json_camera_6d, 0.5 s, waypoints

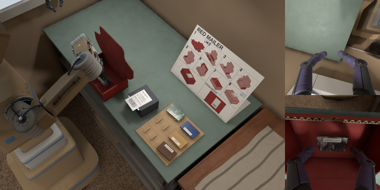R -213 -103 1470, 16 41 90, -63 -66 42, 96, tips 0 -57 146, 0 56 147. L -469 -484 1485, 11 52 85, -56 73 -39, 30, tips 0 23 146, 0 -23 147. Base. Camera 1985, 0 -53 -84
{"right": {"position": [-0.213, -0.103, 1.470], "rotation": [-0.763, 0.628, -0.153, -0.625, -0.659, 0.418], "gripper": 0.096, "thumb": [0.000, -0.057, 0.146], "index": [0.000, 0.056, 0.147]}, "left": {"position": [-0.469, -0.484, 1.485], "rotation": [0.823, 0.430, -0.370, -0.558, 0.735, -0.386], "gripper": 0.030, "thumb": [0.000, 0.023, 0.146], "index": [0.000, -0.023, 0.147]}, "base": [0.000, 0.000, 0.000]}

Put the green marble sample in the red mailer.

{"right": {"position": [-0.169, -0.121, 1.367], "rotation": [-0.754, 0.641, -0.141, -0.633, -0.655, 0.413], "gripper": 0.096, "thumb": [0.000, -0.057, 0.146], "index": [0.000, 0.056, 0.146]}, "left": {"position": [-0.470, -0.484, 1.484], "rotation": [0.823, 0.430, -0.370, -0.558, 0.735, -0.385], "gripper": 0.029, "thumb": [0.000, 0.023, 0.146], "index": [0.000, -0.023, 0.147]}, "base": [0.000, 0.000, 0.000]}
